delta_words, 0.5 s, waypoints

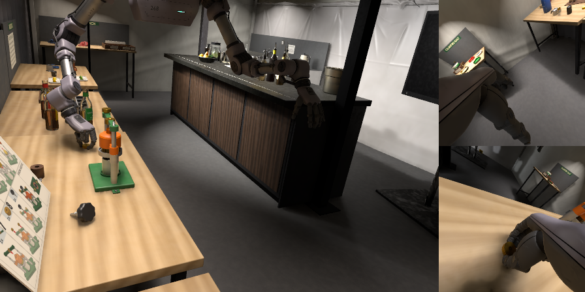R -518 533 1275, 0 100 0, 97 0 -23, 25, tips 15 26 124, 22 67 125, 5 65 126, -11 40 66, -27 37 59. L 380 316 1253, 0 100 0, -45 0 89, 96, tips 15 12 123, 26 -105 124, 5 -106 125, -16 -106 122, -40 -102 103. Base. Camera 548, 4 35 94, 99 -11 0

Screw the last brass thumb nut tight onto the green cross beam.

R right 0 close 18t502515496i500494498m500493497r500501498l500500498 L right 0 B500500500
